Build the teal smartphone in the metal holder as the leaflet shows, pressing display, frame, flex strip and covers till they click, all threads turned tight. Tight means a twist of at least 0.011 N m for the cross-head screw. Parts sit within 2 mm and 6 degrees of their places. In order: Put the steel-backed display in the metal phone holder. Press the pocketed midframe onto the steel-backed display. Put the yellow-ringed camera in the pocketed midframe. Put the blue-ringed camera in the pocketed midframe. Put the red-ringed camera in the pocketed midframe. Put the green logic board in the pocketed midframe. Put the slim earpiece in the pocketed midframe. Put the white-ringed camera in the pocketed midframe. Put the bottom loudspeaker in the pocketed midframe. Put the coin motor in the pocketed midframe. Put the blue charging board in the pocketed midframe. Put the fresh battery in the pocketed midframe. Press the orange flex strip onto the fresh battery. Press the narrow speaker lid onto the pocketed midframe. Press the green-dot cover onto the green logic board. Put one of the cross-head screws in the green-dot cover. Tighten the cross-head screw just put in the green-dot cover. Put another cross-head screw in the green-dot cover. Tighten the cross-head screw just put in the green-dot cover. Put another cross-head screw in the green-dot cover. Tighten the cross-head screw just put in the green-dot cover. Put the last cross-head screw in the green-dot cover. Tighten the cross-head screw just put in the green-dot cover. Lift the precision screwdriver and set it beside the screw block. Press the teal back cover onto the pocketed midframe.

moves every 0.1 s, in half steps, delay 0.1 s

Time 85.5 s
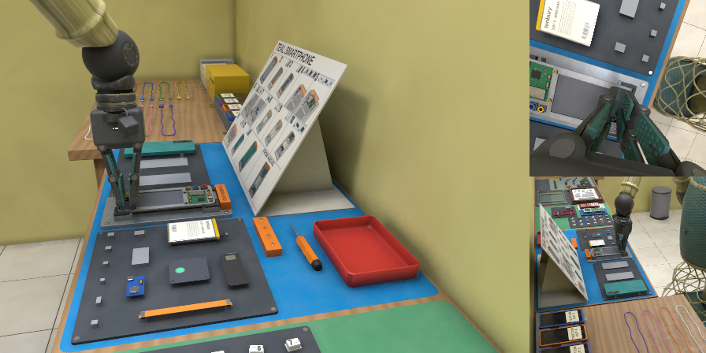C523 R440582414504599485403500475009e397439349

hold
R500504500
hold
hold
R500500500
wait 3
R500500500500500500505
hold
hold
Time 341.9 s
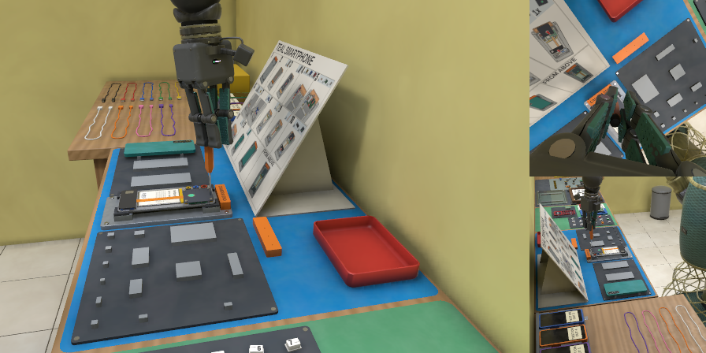C523 R479555416511599492443500418013e428453319

R500500508500422500500e536534456
R501502504500420500500e538536456
R501502504500420500500
R498500506500422500500e537540462
R498500508500422500500
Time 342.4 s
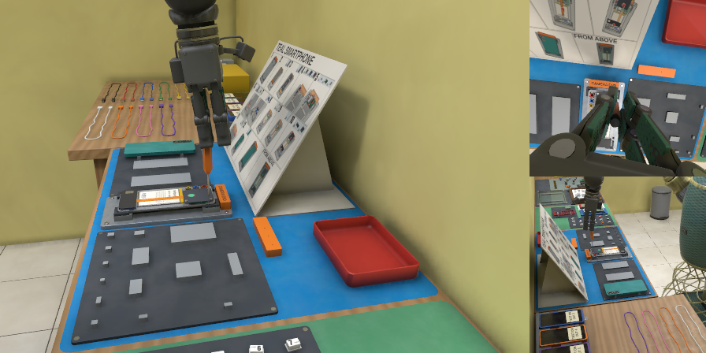C523 R479555418513599502515500401013e437462308

R500502508500420500500e535546468
R500502508500426500500e534546472
R498502506500454500500
R499500502
R498498501500498500500
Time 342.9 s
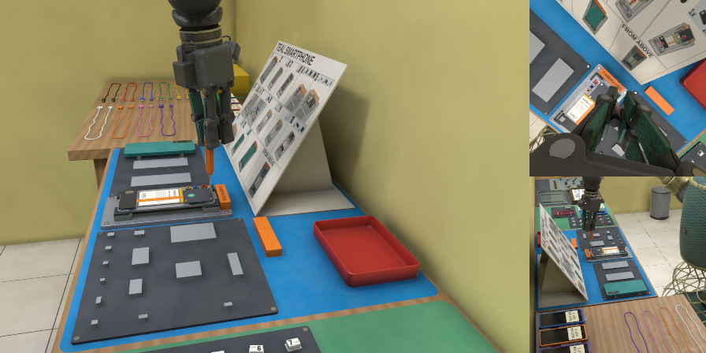C523 R479556420509599508567500426013e446472301

hold
hold
R499500504500500500500
R498498506
hold
hold
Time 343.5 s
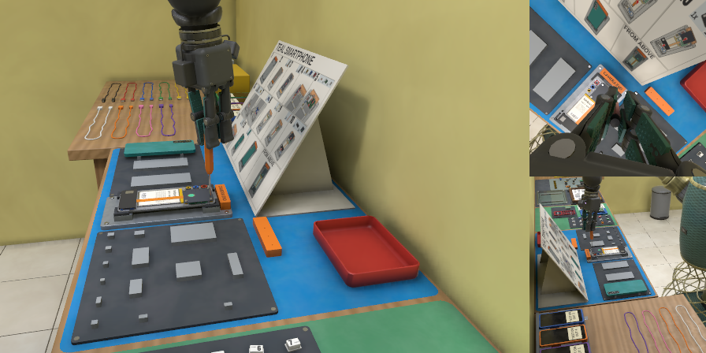C523 R478556420509599508567500426013e446472301

hold
R500502500
R502504501
R502506501
R500506500
R500504500500506500500
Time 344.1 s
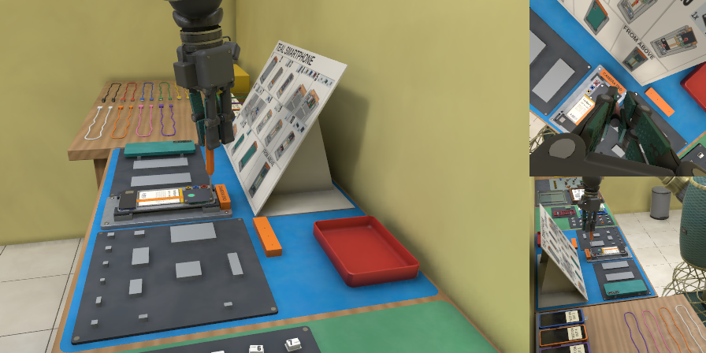C523 R479556420509599509567500426013e446473302

R501504498500514500500
R501504498500518500500
R501504498500518500500
R501504498500518500500
R501504498500520500500e497494505
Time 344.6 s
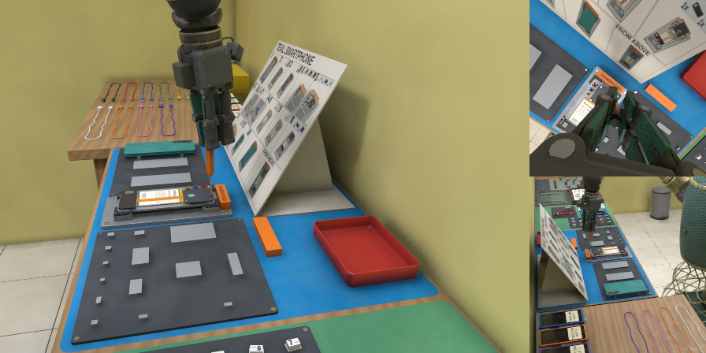C523 R479556420510599508558500418013e444470303

R501504498500520500500
R501504498500518500500
R501504498500518500500
R502504499500520500500
R502504499500520500500
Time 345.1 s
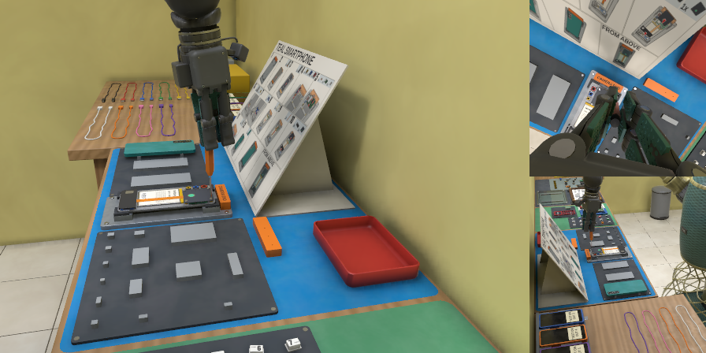C523 R479556420512599506543500410013e442468304

R502504499500518500500
R500504500500518500500e496494507
R500504500500520500500
R501504498500520500500
R499504498500518500500
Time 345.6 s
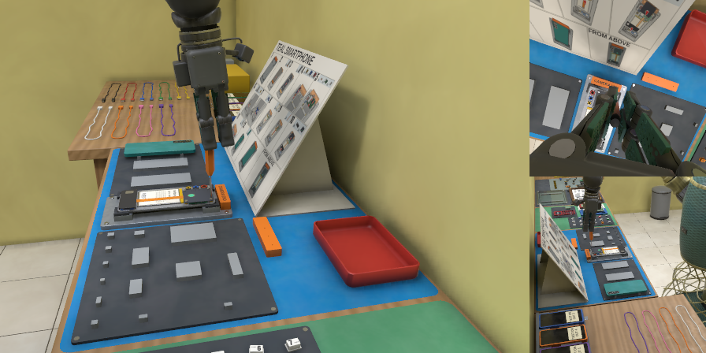C523 R479556419512599503526500403013e440465307

R499504498500518500500
R501504498500520500500e494496507
R501504498500522500500
R501504498500524500500
R501504498500526500500
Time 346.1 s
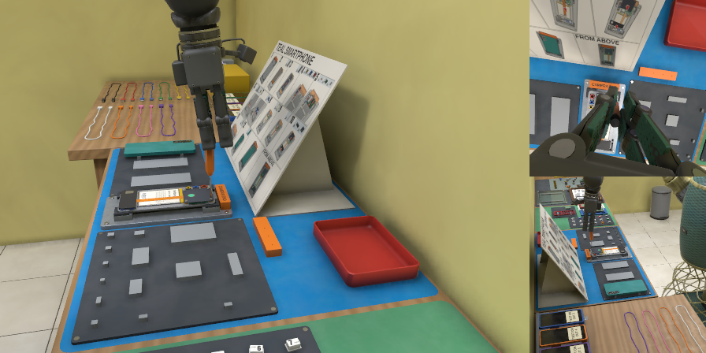C523 R479556419513599501508500400013e438463309

R501504498500526500500
R501504498500526500500e493492511
R501504498500526500500
R501504498500526500500
R499504498500526500500
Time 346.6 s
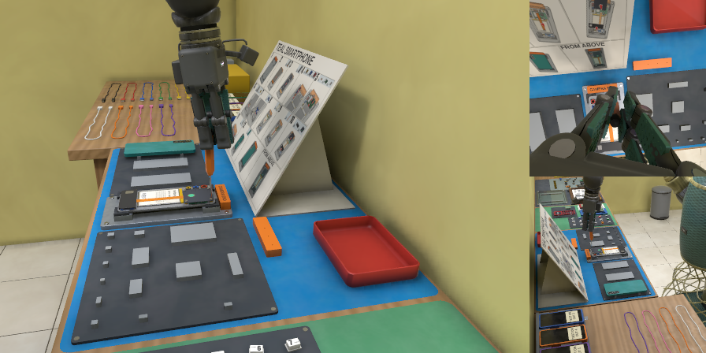C523 R479556418513599498484500401013e435460312

R499504498500526500500
R501504498500526500500
R501504496500526500500e494494509
R501504498501526498500
R501504498501524498500
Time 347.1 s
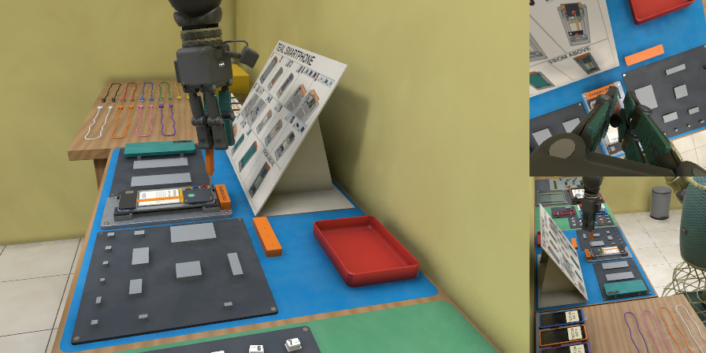C523 R479557417511599495461500408013e432457315

R500504500501524498500
R498504499500526500500
R499504498500526500500e491492512
R499502498500526500500
R499502498500526500500
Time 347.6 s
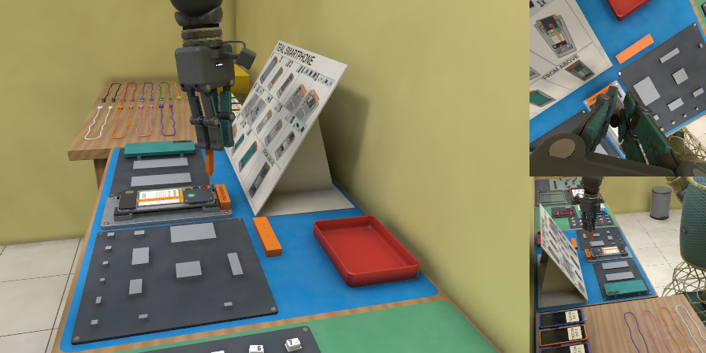C523 R479557417510599492441500420013e429454319

R499502498501526498500e491494510
R499502498501526498500
R501502498500526500500
R501502498500526500500
R500502500501520498500
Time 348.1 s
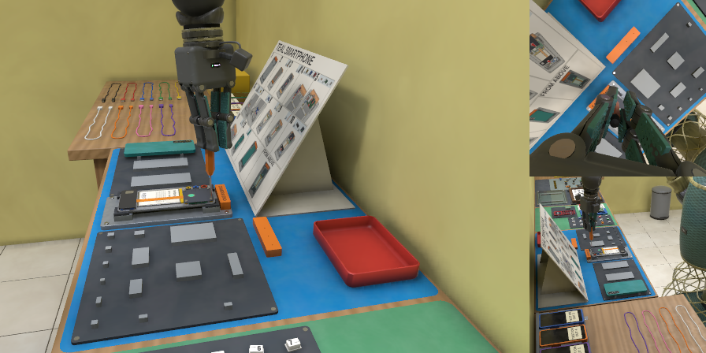C523 R479557416508599490423500436013e427452322

R500502500501512498500
R500502500501508498500
R500502500500508500500
R500502500501510498500
R500502500501510498500
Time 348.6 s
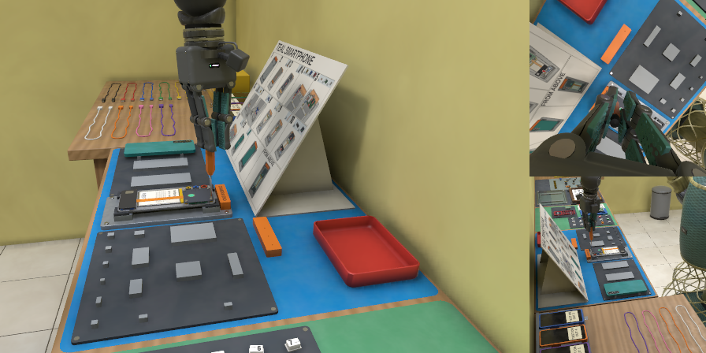C523 R478557416506599489416500446013e425451324

R498502499500516500500e498498506
R498502499500520500500
R498502499500514500500
hold
hold
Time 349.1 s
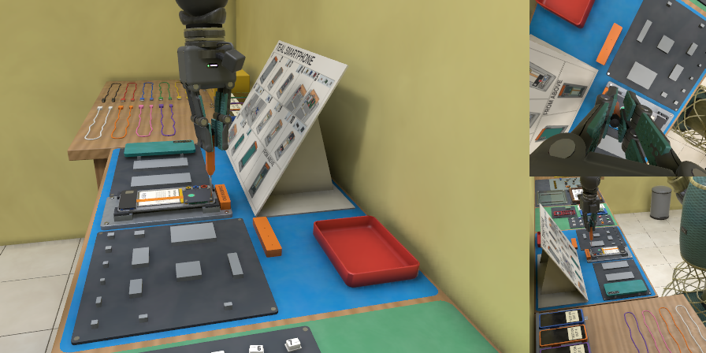C523 R478557416505599488409500458013e423450326

hold
R500502500500494500500
R502502501500488500500
R500500500
R500498500
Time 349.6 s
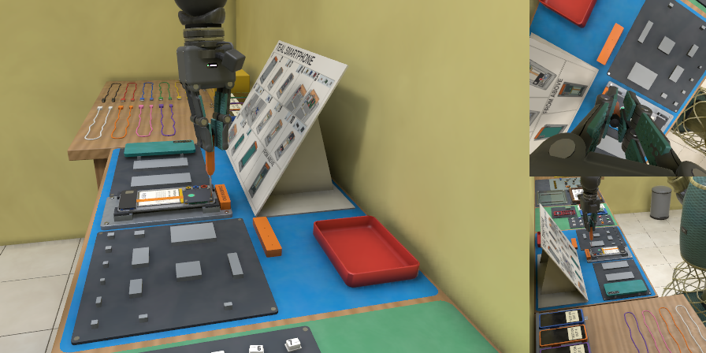C523 R478557416506599489411500454013e424450325

R500494500
R500490500500494500500
R501492504501466498500e514510479
R500498506501436498500e527520466
R501502504500422500500
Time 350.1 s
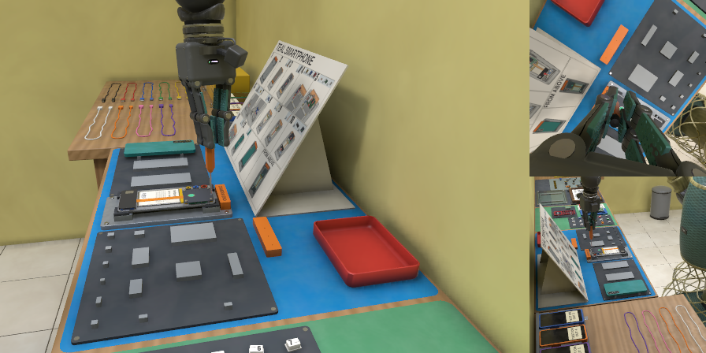C523 R478555416507599490417500444013e425451323

R500500506502420501500e536528458
R500500506502422501500
R501502504500422500500e538536456
R501502504499420502500
R500500506499420502500
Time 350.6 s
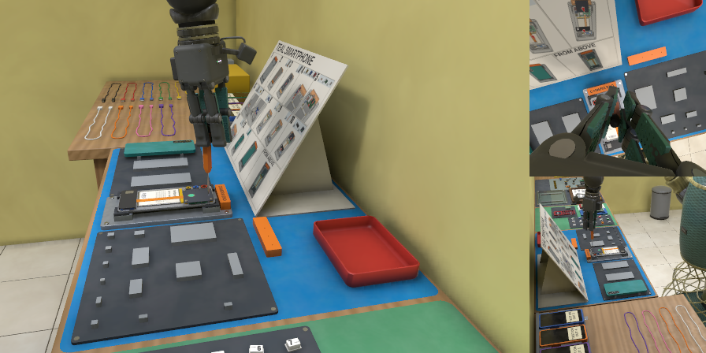C523 R478555418512599498477500403013e434459312

R500500506502420501500e536542464
R498502506502420501500
R501502504499420502500e537548470
R500502506500426500500
R500502506500454500500
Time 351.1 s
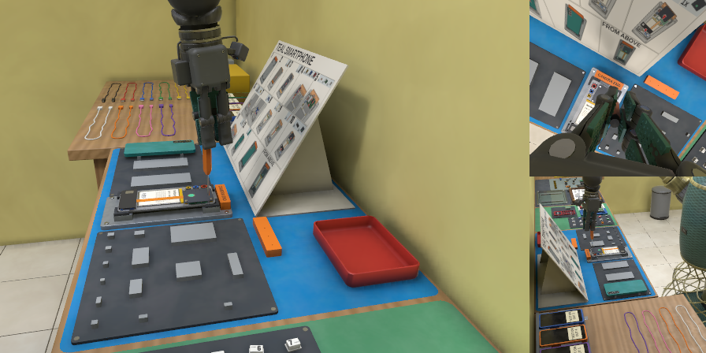C523 R478556419509599506551501414013e444470303

hold
hold
hold
R499498502
R501498504501500498500
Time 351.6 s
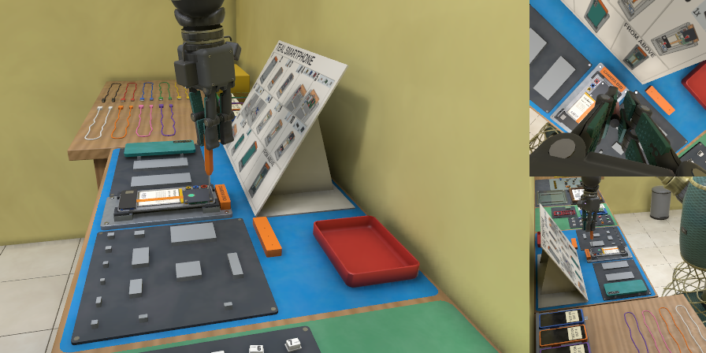C523 R479556420507599508567501426013e446473301

hold
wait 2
R499500502
R499502502
R498506501e507508498
R498506499e507508498
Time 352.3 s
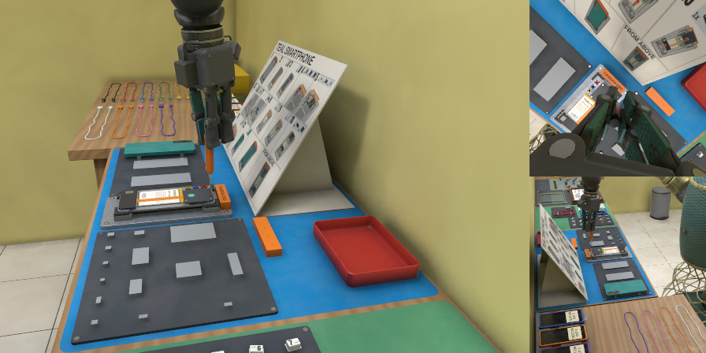C523 R479556420508599508567501426013e446473302

R502504501500508500500
R502504501500514500500
R502504501500518500500
R500504500500518500500
R500504500500518500500
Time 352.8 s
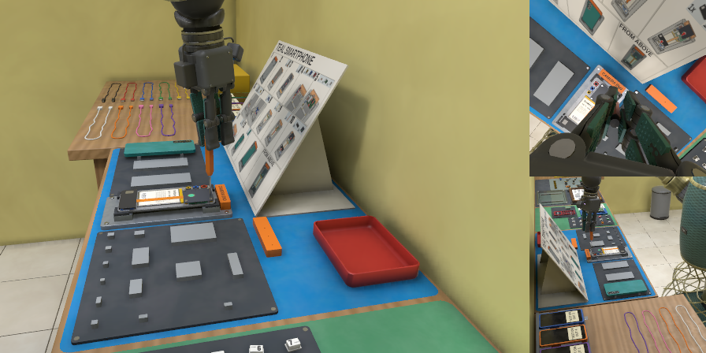C523 R479556420508599507560501420013e446472303

R499504498500520500500
R499504498502520501500
R501504496502518501500e498496499
R503504497499518502500
R502504499499518502500
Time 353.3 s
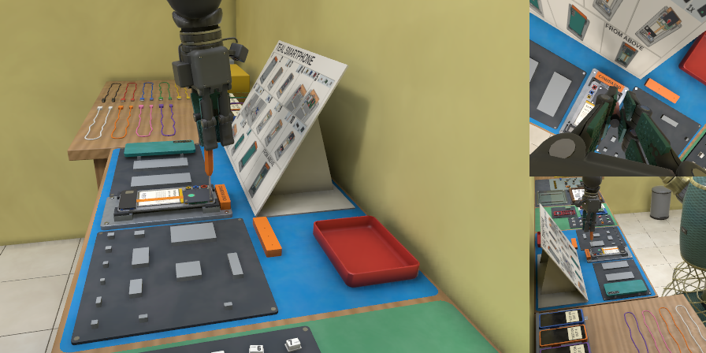C523 R479556420510599506546501411013e444469304

R502504501500518500500
R502504501501520498500
R500504500500520500500
R500504500500518500500e494494507
R498504499500518500500
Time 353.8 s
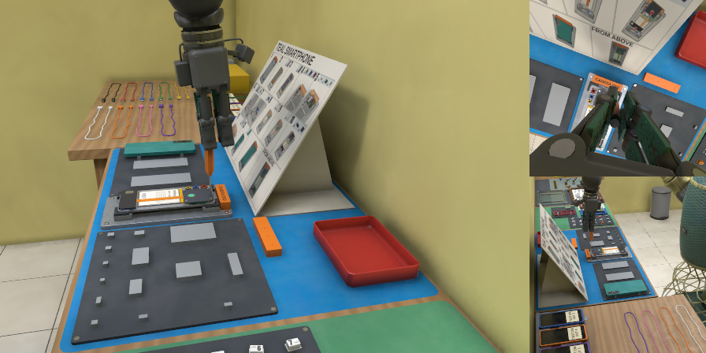C523 R479556419510599504529501404013e442467306

R499504498500520500500
R499504496500520500500
R501504496500518500500e495496503
R503504497500520500500
R502504499500524500500
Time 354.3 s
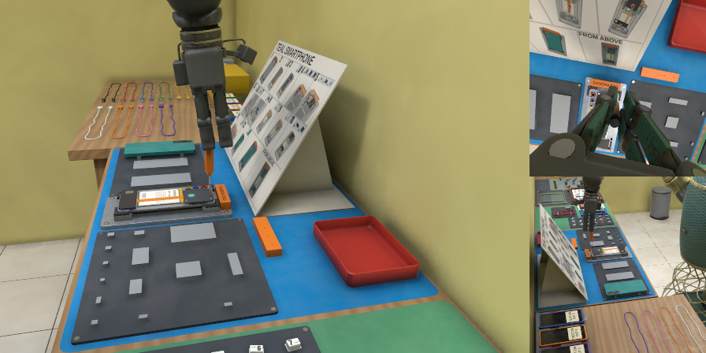C523 R479556419511599502513501401013e439464307

R502504501498526499500
R500504500498526499500
R500504500500526500500e492490508
R499504498502526499500
R497504497502526499500
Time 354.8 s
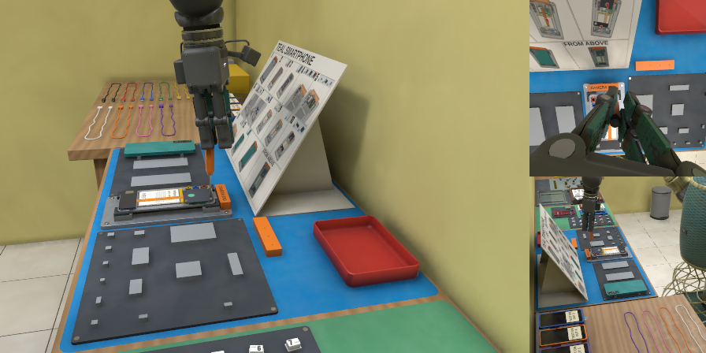C523 R480557418511599499489500401013e437461311

R497504497500526500500
R499504498500526500500e491492510
R501504496500526500500
R501504496500526500500
R502502499500526500500
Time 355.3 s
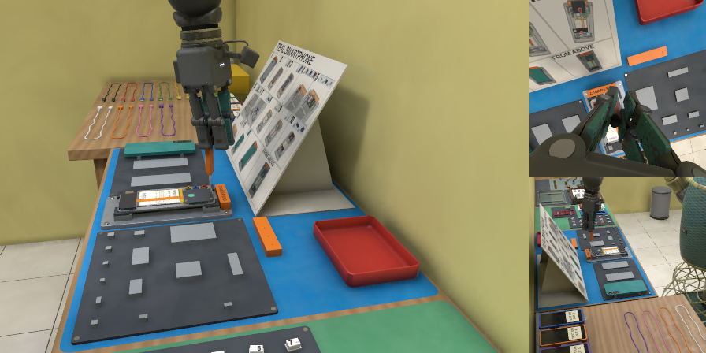C523 R479557417511599497466501406013e434458313

R500502500500526500500
R498502499500526500500e492492514
R496500499500526500500
R496500499500524500500
R497500497500524500500
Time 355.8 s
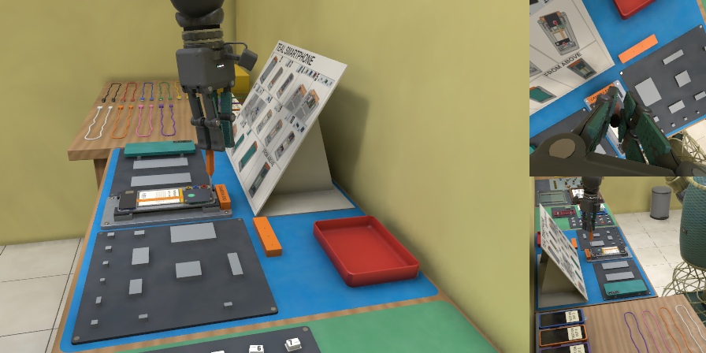C523 R479557417510599495444501417013e431456317

R497498495500526500500e489492510
R499498496500526500500
R499500498500524500500
R498500499498524499500
R500500500498526499500e492494514
